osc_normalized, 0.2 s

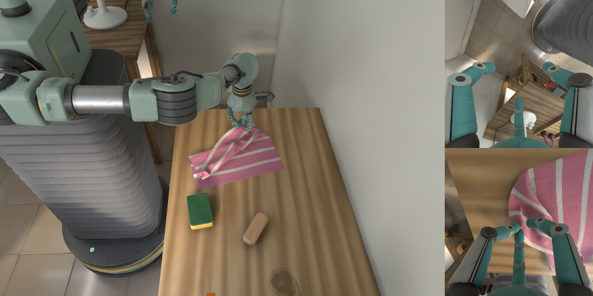R 587 0 857, 6 4 -100, -50 -86 -7, 11, tips 0 -7 146, 20 12 146, -9 6 147. L 299 323 1094, 0 0 -100, -42 -91 0, 89, tips 0 53 147, 45 -26 147, -46 -27 147. Camera 503 -720 1602, 1 63 -77, 100 -2 0

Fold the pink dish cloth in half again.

[0.104, -0.132, 0.097, 0.052, -0.069, 0.196, 1.00, 0.000, 0.000, 0.000, 0.000, 0.000, 0.000, 0.000, 0.000, 0.000, 0.000, 0.000, 0.000, 0.000, 0.000, 0.000, -0.26, 0.000, 0.000, 0.000, 0.000, 0.000, 0.000, 0.000, 0.000, 0.000]
